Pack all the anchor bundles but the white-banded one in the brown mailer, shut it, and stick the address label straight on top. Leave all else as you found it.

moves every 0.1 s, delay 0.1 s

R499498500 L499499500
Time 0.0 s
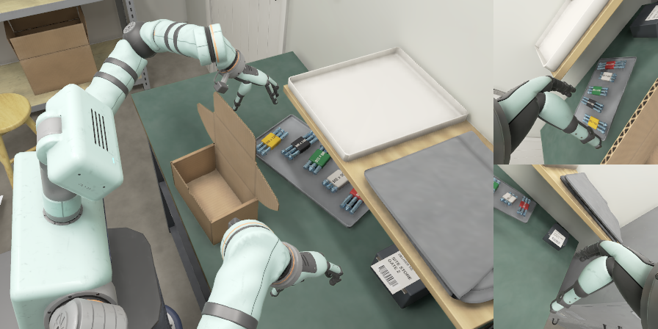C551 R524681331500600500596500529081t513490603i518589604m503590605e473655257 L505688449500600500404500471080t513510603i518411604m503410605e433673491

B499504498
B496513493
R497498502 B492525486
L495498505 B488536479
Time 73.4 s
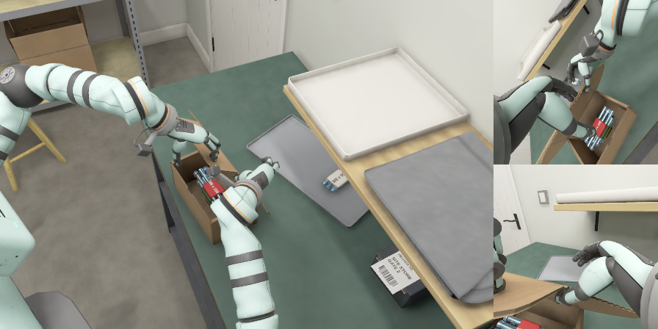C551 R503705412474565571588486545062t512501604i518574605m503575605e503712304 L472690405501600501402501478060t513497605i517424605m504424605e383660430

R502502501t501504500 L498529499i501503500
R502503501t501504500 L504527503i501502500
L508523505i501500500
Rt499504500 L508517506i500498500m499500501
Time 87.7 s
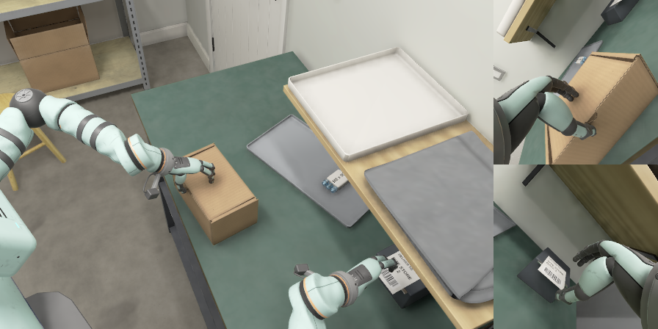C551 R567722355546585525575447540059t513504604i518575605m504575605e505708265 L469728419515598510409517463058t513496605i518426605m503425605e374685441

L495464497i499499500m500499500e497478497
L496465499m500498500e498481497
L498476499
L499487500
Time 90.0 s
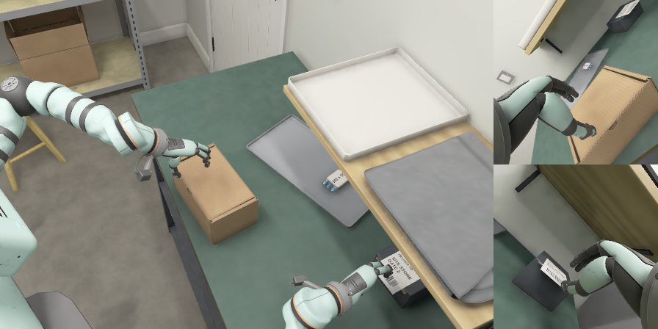C551 R569728357561572533563431534028t513520604i518559605m504561605e503716264 L468712419515599509409517463058t513496605i517425605m503425605e372675440

R502513502506500488500t501510498i500492498m500496499
R503512502506500488500t500500501i500498500m500498500
R504511503506500488500t500504500i500497500m500498500
R508509505504500491500t499497501i500503501m500500501
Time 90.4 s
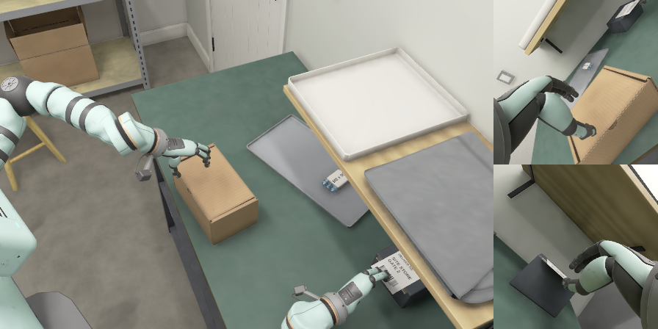C551 R571734358572557540550418527021t513523604i518555605m504558605e499728265 L468712419515599509409517463058t513496605i517425605m503425605e372675440

R512505507502500495500
R512501507501501497500
R509499505
R504498502
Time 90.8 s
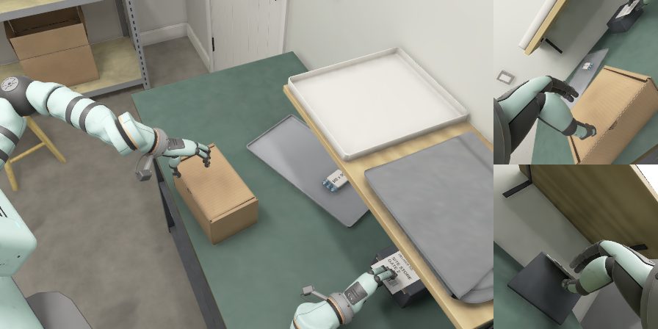C551 R577736361576550541544414524024t513521605i518557605m504557606e497733271 L468712419515599509409517463058t513496605i517425605m503425605e372675440

hold
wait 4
R498497500
hold
hold
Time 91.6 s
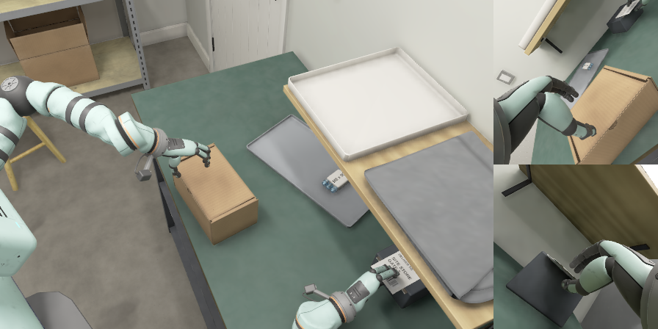C551 R578736361576550541544413524024t513521605i518557605m504558606e498733272 L468712419515599509409517463058t513496605i517425605m503425605e372675440

R499498500
hold
Rt500506500i500495500m500494500
hold
Ri500495500m500494499
Rt500505500i500495500m500494499
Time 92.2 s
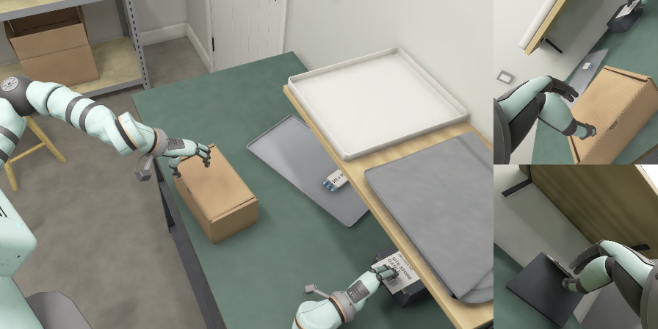C551 R578736362576550541544413524016t513525605i518554605m504553606e498733273 L468712419515599509409517463058t513496605i517425605m503425605e372675440

Rt500504500i500495500m500494500
Rt500504500i500495500
Rt500505500i500494500m500495500
Rt500505500i500494500m500495500
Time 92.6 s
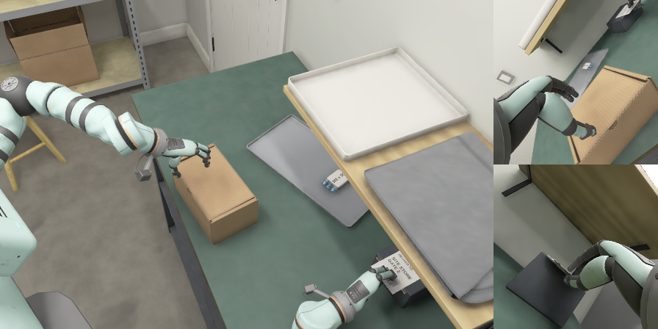C551 R578736361576550541544413524005t513530605i518549605m504547606e498733273 L468712419515599509409517463058t513496605i517425605m503425605e372675440

Rt500505500i500494500m500499500
Rt500505498i500496498m500497498
Rt502517493i499488495m500493496
Rt504527486i498482490m500489494
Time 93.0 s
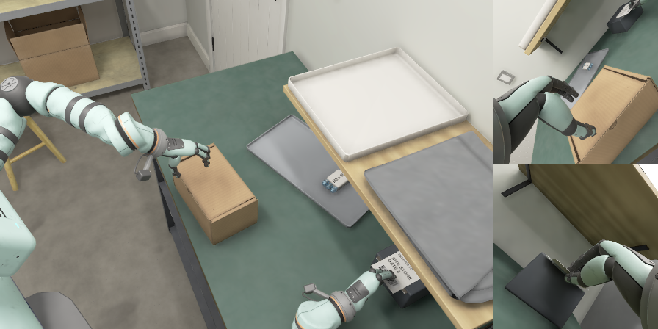C551 R577736361576550541544413524000t513533605i518545606m504546606e498733273 L468712419515598509409517463058t513496605i517425605m503425605e372675440

Rt504530482i498479487m501488493
Rt504529483
Rt504527484m503488493
Ri498479488
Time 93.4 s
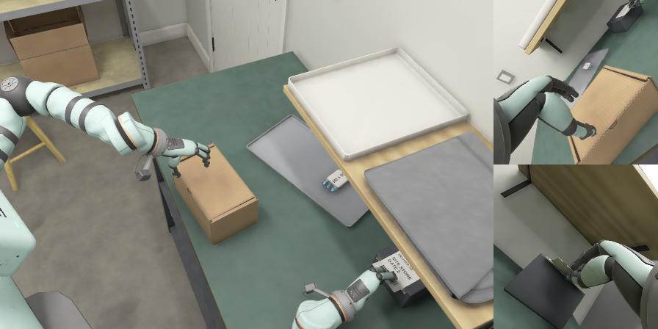C551 R578735362577550541544413524000t512537603i518544605m501545605e498733273 L468712419515599509409517463058t513496605i517425605m503425605e372675440

hold
R496500498e501497498 L500498501500502500500t500495500i500505500m500505500
R491498496 L500499504501504500500
R486495493 L500499506502508500500t500495500i500505500m500505500
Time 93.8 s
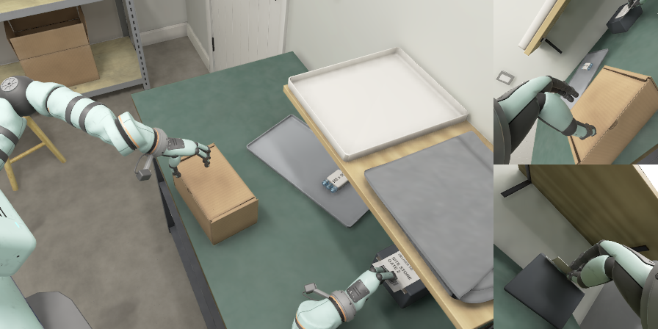C551 R578735362577550541544413524000t513537603i518544605m501545605e498733272 L468712419515599509408517464056t513495605i517426605m503426605e372675440

R481492490t504525486m503486492 L500499508503512500500t500496500i500505500m500505500
R480489490t504523487i498477487 L501501511503514501500t500496500i500505500m500505500
R478486490t503520489i498475486 L502502514503515501500t500496500i500505500m500505500
R473484495 L502502515504516501500t500496500i500505500m500505500
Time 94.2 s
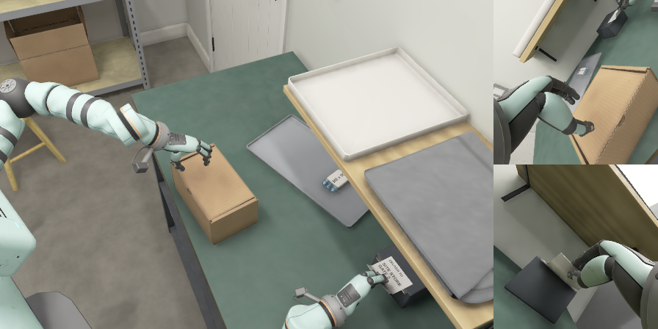C551 R571733358576550541544413524000t513539602i518545606m504545606e497732266 L469713423515598510403517481044t513490605i517433605m503433605e370678441

R467482505e499499496 L502502514504517500500t500496500i500505500m500505500
R463483516e500503508 L502501513504517500500t500496500i500505500m500505500
R461484527t503523487i498477487e500510521 L502501514504516501500t500496500i500505500m500505500
R460486532500499500500e499514530 L502502514504516501500t500496500i500505500m500505500
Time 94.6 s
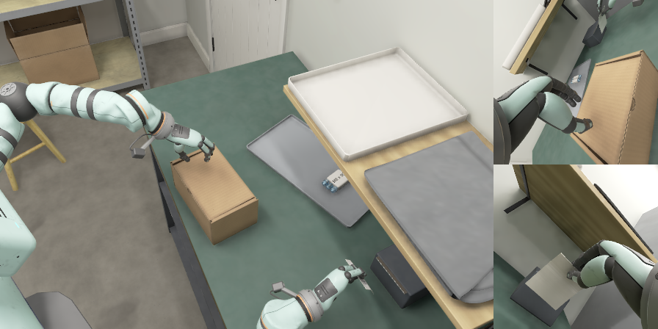C551 R557726359576550541544413524000t513538602i517544605m505544606e496733263 L470714430517598512402516507033t513485605i517439605m503439605e368682442

R461487533e498514534 L502502514504517500500t500496500i500505500m500505500
R461486533e497513537 L502501514504517500500t500495500i500505500m500505500
R460486533e495512540 L502501513504516501500t500495500i500505500m500505500
R460486533e492511542 L502501513504516501500t499495500i500505500m500505500
